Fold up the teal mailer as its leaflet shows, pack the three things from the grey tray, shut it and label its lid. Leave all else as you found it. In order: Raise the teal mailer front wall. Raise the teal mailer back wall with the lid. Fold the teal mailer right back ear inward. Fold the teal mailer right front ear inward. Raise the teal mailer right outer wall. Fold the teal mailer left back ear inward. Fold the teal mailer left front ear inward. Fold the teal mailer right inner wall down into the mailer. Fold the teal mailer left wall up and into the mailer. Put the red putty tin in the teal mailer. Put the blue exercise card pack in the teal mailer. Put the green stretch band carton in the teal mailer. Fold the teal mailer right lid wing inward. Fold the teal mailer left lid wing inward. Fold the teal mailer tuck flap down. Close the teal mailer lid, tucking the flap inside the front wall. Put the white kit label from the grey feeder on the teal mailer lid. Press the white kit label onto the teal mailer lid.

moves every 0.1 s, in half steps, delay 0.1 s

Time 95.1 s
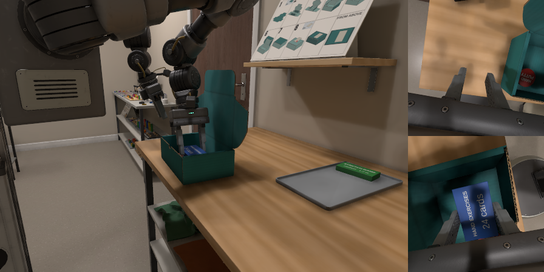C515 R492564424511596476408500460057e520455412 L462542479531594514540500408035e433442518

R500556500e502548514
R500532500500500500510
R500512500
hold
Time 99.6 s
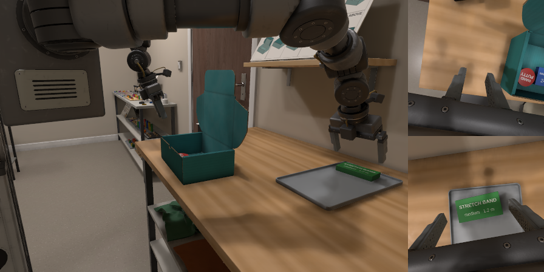C515 R611558417539588526556500417110e543474358 L462542479532594514540500408035e433442518

hold
R502504500
R502504500
hold
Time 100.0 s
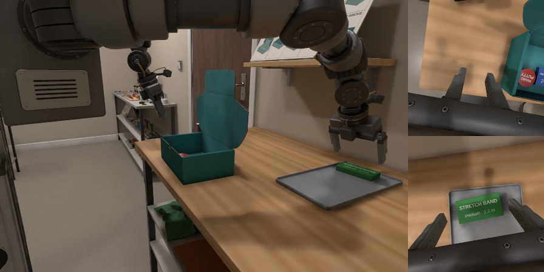C515 R612559417539588526556500417110e543475359 L462542479531594514540500409035e433442518

hold
L500500500
hold
R500510498
R502534498
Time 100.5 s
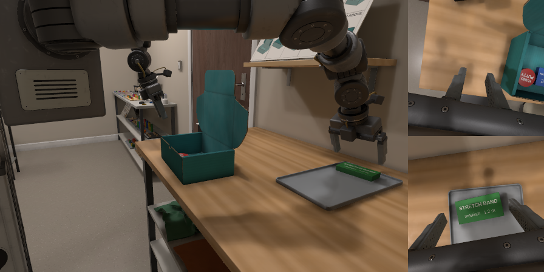C515 R612559417539588526556500417110e543475359 L462542479531594514540500409035e433442518

R502550498
R504544500
R506530503
R503526504
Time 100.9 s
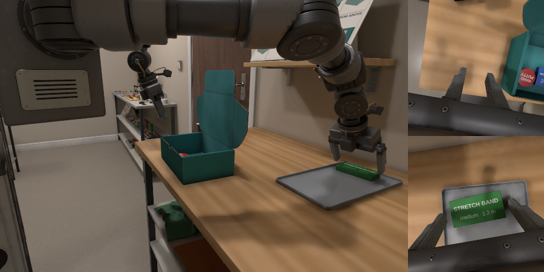C515 R613567417539588526556500417110e543480361 L462542479531594514540500409035e433442518

R502520502
R502512500
hold
hold
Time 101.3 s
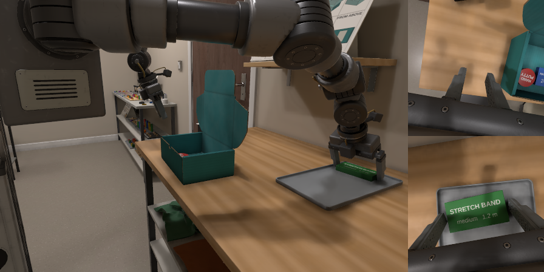C515 R613571418539588526556500417110e542484363 L462542479531594514540500408035e433442518

R498498500500500498460
R500498500500500498460
R500498500500500500460
R500500500500500500460
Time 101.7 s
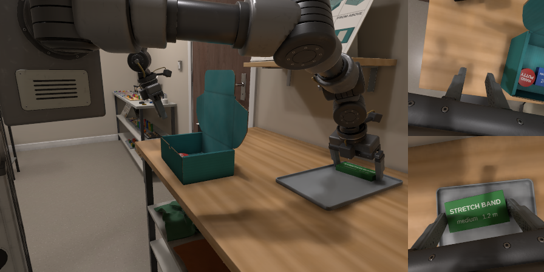C515 R613571418539588526556499417100e542483362 L462542479531594514540500408035e433442518

R500500500500500500490
R500500500500500500490
R500494500500500500490
R498484500
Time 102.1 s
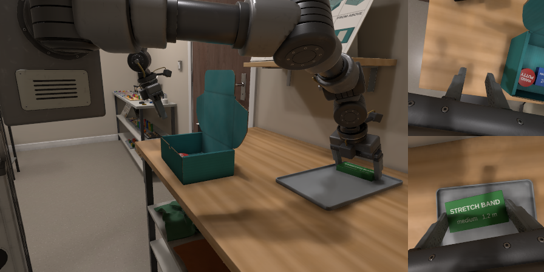C515 R613571418539588526556500417097e542483363 L462542479531594514540500408035e433442518

R494462497
R485438494
R481436492
R487460494
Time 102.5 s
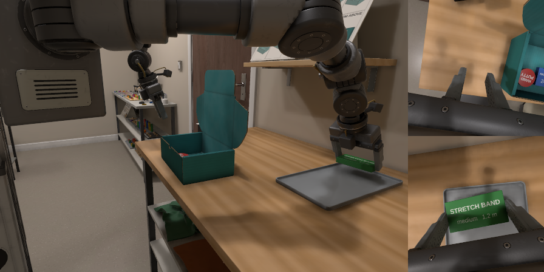C515 R611561416540588526556499417097e543476357 L462542479531594514540500408035e433442518

hold
hold
hold
hold
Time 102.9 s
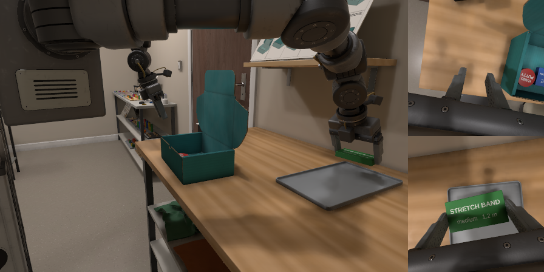C515 R611559416539588526556500417097e543475356 L462542479531594514540500409035e433442518

hold
R498498500
R498496498
hold
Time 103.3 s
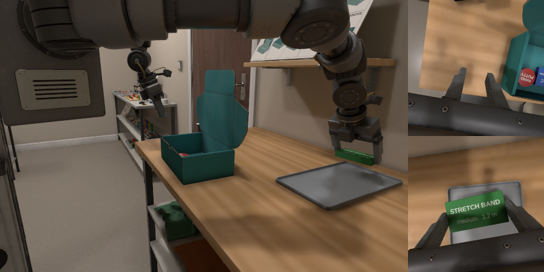C515 R610559416539588526556500417097e543475356 L462542479531594514540500408035e433442518

hold
hold
R469474470492500513500
R439448442483500526500e495438473
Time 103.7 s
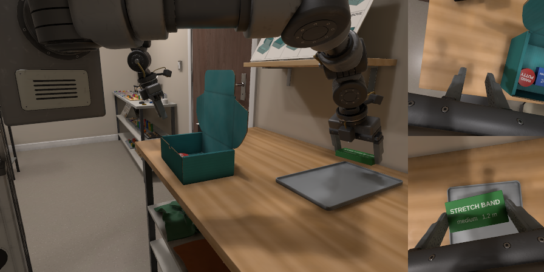C515 R610559416539589526556500417097e543475356 L462542479531594514540500408035e433442518

R420432428478500532500e492428469
R416432429478500532500e491434479
R413434435478502533500
R413434437478502533500
